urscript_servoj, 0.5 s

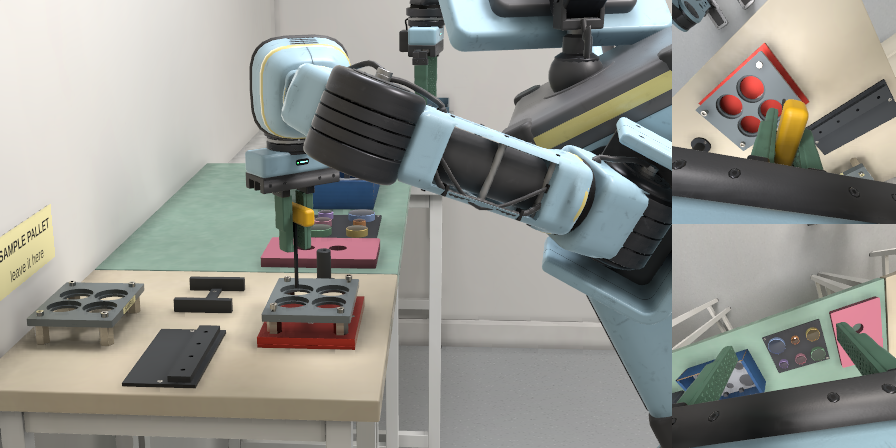R joints 25 120 28 110 126 -99 31, 375 -398 247, 0 0 -100, 0 100 0, 110. L joints 146 38 -102 107 113 -90 22, 466 162 141, 0 0 -100, 70 71 0, 15. Torso joints 384. Base. Camera 127 1398 511, 22 -94 -26, -98 -22 -2
servoj([0.4383, 2.0881, 0.4820, 1.9233, 2.2022, -1.7269, 0.5488]) # right
rq_move(0) # right
servoj([2.5543, 0.6618, -1.7716, 1.8663, 1.9665, -1.5635, 0.3899]) # left
rq_move(220) # left
set_torso([0.384])
set_base([0.000, 0.000, 0.0000])

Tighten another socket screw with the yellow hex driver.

servoj([2.6416, 0.6086, -1.9266, 1.7751, 2.0243, -1.4695, 1.4744]) # left
rq_move(254) # left
set_base([0.000, 0.000, -0.0001])
